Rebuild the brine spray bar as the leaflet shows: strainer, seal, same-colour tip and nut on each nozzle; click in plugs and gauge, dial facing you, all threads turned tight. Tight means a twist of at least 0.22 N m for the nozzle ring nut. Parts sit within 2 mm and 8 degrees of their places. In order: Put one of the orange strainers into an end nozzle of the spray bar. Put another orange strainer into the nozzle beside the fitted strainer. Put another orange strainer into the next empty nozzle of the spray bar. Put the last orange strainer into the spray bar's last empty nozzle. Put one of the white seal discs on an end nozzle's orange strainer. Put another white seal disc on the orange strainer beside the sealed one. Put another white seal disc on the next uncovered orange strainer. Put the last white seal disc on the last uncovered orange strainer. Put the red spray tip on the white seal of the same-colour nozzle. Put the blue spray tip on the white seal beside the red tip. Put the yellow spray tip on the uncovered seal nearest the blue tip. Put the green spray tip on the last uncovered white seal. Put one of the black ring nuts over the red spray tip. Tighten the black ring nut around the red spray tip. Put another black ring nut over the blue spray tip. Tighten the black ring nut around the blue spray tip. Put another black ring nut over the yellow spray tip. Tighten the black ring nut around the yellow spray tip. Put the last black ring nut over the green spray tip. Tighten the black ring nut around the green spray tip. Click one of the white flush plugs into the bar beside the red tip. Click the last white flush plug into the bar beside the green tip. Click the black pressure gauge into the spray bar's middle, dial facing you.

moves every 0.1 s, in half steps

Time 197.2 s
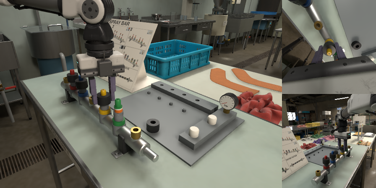C526 R476563364500600500590501543038e387491374

hold
hold
R500500498500508500500
R500500498500548498500
R500500498500594498500
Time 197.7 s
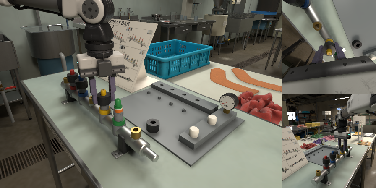C526 R476563364500600500594500533037e387492374

R500500498500622498500
R500500498498628500500e497530506
R498500498498628500500
R498500498498628500500
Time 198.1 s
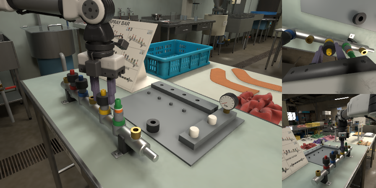C526 R476563364500600501587500450037e387497375

R496500498498628500500
R496500500498630500500
R496500500496630500500
R496500500496628500500
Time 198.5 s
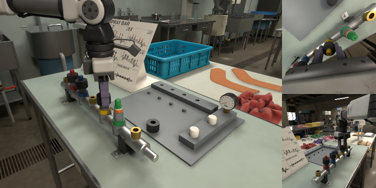C526 R476563364500600501516501401037e386500375

R496500502498628502500
R496500502498628502500e500518502
R496500502498628502500
R496500504498628502500
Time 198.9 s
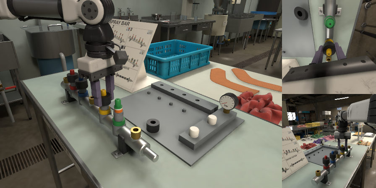C526 R476563364500600501434501425037e386503376

R496500504498628502500
R498500504498628502500
R498500504498628502500
R497500506500628500500
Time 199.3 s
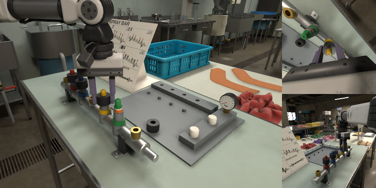C526 R476563364500600500400500493037e386505376

R499500506500628500500
R499500506500624500500e500518502
R502500504500602500500
R502500504500580500500
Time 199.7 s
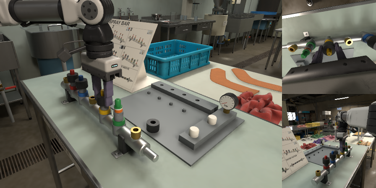C526 R476563364500600500429500570037e386508376

R500500502500568500500
R496500500500562500500
R494500497500542500500
R496500500500520500500
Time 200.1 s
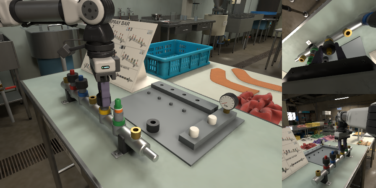C526 R476563364500600500467500594038e386508376

hold
hold
R498500502500504502517
hold
R498500500500502500500
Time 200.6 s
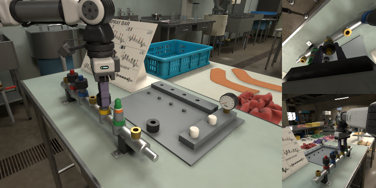C526 R476563364500600500469500595037e386508376

hold
hold
hold
R500500500
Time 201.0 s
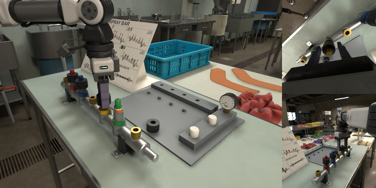C526 R476563364500600500469500595054e386508376

hold
hold
R500474500
R502450500500496500500
R516432502500468500500
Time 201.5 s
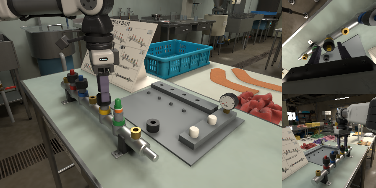C526 R476557364500600500467500594054e386506376

R532434501500438502500
R552454499500416502500
R562482498500408500500
R566504499500406500500
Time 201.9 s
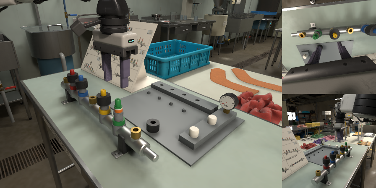C526 R485549364500600500426500567054e396497380

R564514498502406500500
R560522498502404500500
R556526500502404500500
R552532499500404500500
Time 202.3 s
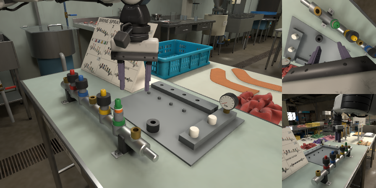C526 R499553364499600500400499499054e410492384

R550536499502406498500
R546544499502404498500
R542552498502404500500
R534566499500404500500
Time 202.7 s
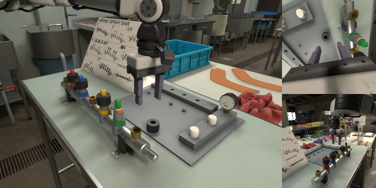C526 R508563363499600500422499437054e420492386

R526574499500410498500e535534508
R516570500502434498500e523534506
R508556499502462500500e514530505
R502532500500484500500
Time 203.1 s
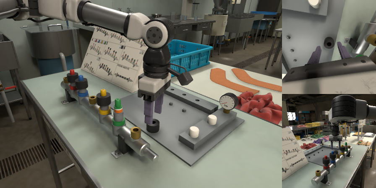C526 R511576363499600500453500411054e426498388

hold
hold
hold
hold
R500514498
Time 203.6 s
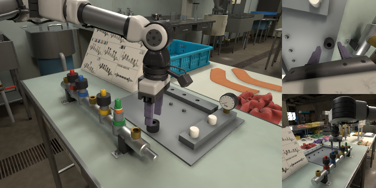C526 R511576363500600500454500411054e426500388

R500526498
R500534498
R500532500
R498524500
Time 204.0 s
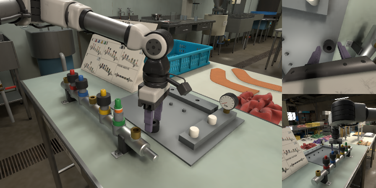C526 R511582363500600500454499411054e427503388

R500514500
hold
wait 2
R500500500500500500470
hold
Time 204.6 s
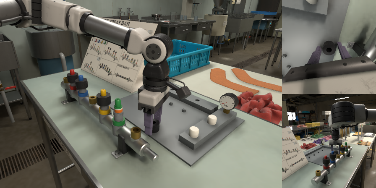C526 R511584363500600500454500411054e427504388

hold
hold
hold
hold
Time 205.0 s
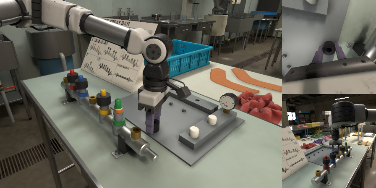C526 R511584363500600500454500411037e427504388

R498486500500490500500
R498464500502472500500
R498444498502448500500
R496436498500426500500
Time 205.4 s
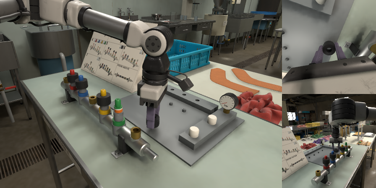C526 R511580363500600500465500406037e426500388

R492436497500412500500
R490440495500408500500
R489444491502408500500
R487448491502408500500
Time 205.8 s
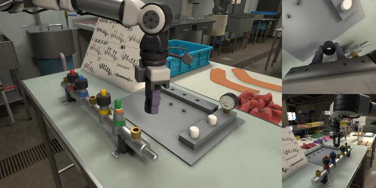C526 R509566362500600500533500405037e423492386

R483452488500408500500
R477456486500408500500
R472460483500408500500e471464487
R468464479500408502500e473464485
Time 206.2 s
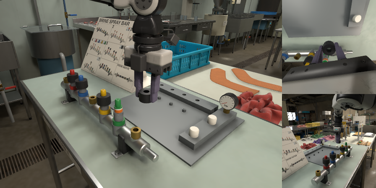C526 R504557359501600500583500444037e418484384

R462468476500408502500e468462483
R459474472500408502500e463486488
R451478469500408500500e455496487
R445480464500408500500e449490483
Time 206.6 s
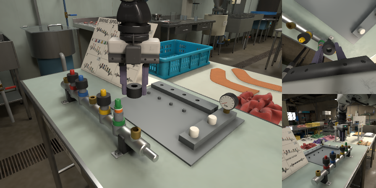C526 R497551354500600500600500497037e410480381

R449488469500426500500e453500485
R464502476500456502500e470518497
R481510488500482502500e485524505
R494508495
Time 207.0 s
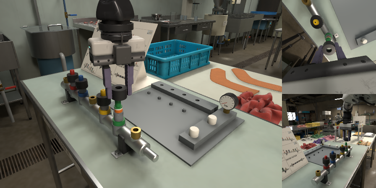C526 R488550348500600500592500540037e404482379

hold
hold
R500500500
hold
hold
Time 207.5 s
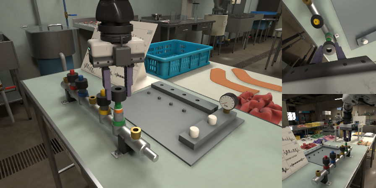C526 R488551348500600500592500540037e404482380

R497510510
R494520518
R495528514
R497530506
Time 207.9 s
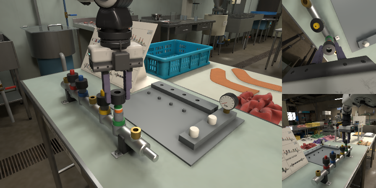C526 R487555351500600500592500540037e402484380

R500528500
R500522500
R500518500
R500516500
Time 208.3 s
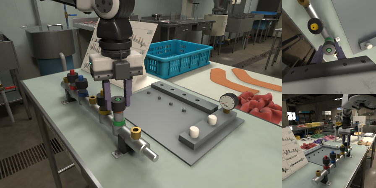C526 R487559351500600500592500540037e403486381

R500514500
R500512498
hold
R500504500
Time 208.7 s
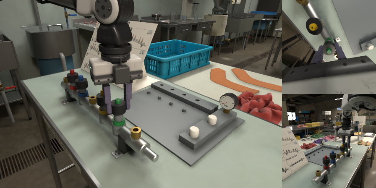C526 R487561351500600500592500540037e403487381

hold
hold
R502502500500550500500
R502502500498598500500
R502502500498626500500
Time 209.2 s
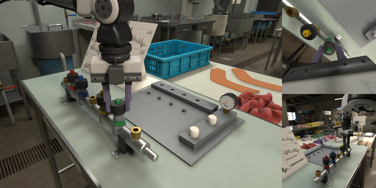C526 R487561351500600500600500499037e403488381

R500502500498628500500e497532506
R500502498498630500500
R500502498498630500500
R500502498498630500500
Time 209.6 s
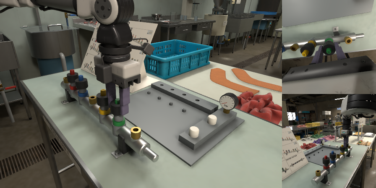C526 R487561351500600501562500421037e403493382

R500502498498630500500
R498502498498630502500
R498502498498630502500
R498502498498630502500
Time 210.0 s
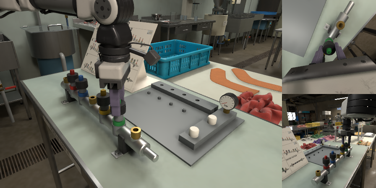C526 R487561351501600501477501403037e403496383

R498502498498630502500e498526504
R498502498498630502500
R496502500498630502500
R496502500498628502500
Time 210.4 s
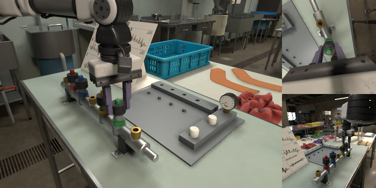C526 R487561350501600501409502458037e402500383

R496502500498628502500
R496502500498628502500
R498502502500630502500
R498502502500628502500
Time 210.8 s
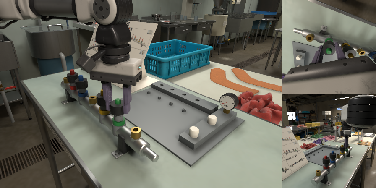C526 R487561350501600500410501544037e402503383

R498502502500628502500e502518502
R498502502500628502500
R498502502500622502500
R498502502500580502500
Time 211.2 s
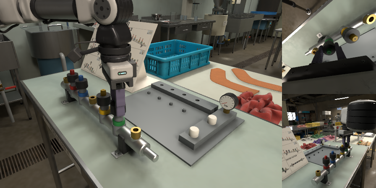C526 R487562350501600500474501596037e402506383

hold
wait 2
R498502502502500502512
hold
hold
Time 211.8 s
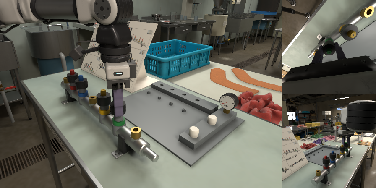C526 R487562351501600500480500598041e402506383

R500502502
hold
hold
R500500500500472500500
